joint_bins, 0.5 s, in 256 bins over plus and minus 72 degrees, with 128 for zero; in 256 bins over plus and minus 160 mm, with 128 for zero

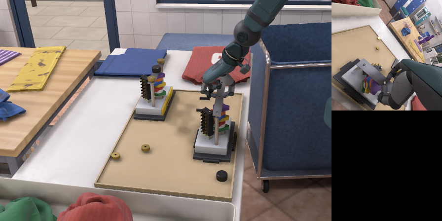R joints 60 17 131 4 -20, 279 -372 169, -24 1 -97, 71 -68 -18, 9, tips 18 30 107, 18 62 106, 6 45 63. Torso joints 695. Base. Camera 931 547 805, -38 -77 -52, -88 48 -5

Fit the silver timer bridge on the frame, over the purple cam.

128 129 127 130 129 0 128 126 129 128 130 129 128 128 128 128 128 128 128
